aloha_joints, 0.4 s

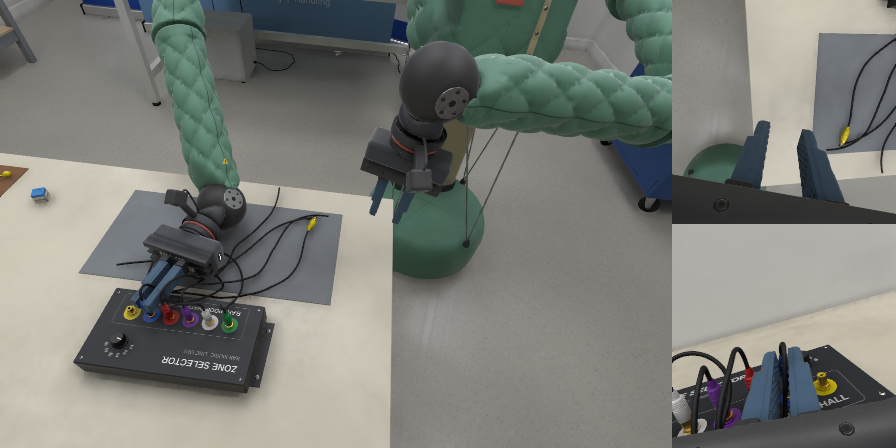R joints 92 79 -123 96 -37 -50 -46, 818 -754 70, 93 -37 3, -37 -93 1, 9. L joints 82 -10 -78 74 -102 93 60, 710 -399 147, 2 -13 -99, -37 -92 11, 26. Torso joints 582. Camera 1093 -519 556, -65 7 -75, 5 100 5
[1.423, -0.168, -1.365, 1.293, -1.783, 1.615, 1.044, 0.24, 1.607, 1.384, -2.154, 1.681, -0.653, -0.874, -0.799, 0.09, 0.582]

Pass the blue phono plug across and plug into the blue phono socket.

[1.423, -0.172, -1.365, 1.284, -1.782, 1.615, 1.039, 0.24, 1.595, 1.375, -2.158, 1.669, -0.651, -0.867, -0.786, 0.00, 0.581]
